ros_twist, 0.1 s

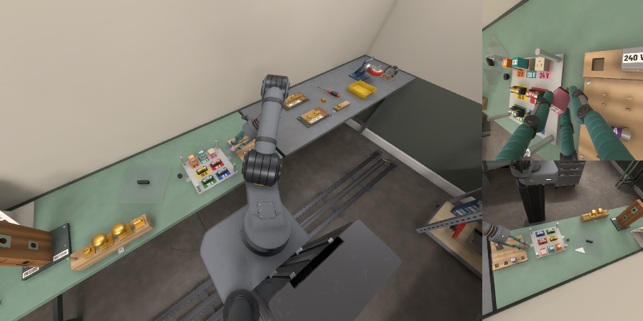R 552 -192 66, 28 58 -76, 71 -66 -24, 33. Base. Camera -1 128 841, 47 -32 -82, -56 -83 0

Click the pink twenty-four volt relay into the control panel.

twist: {linear: {x: 0.095, y: 0.133, z: 0.014}, angular: {x: 0.38, y: 1.14, z: -0.81}}
gripper: {position: 0.000}
cmd_vel: {linear: {x: 0.000, y: 0.000}, angular: {z: 0.00}}
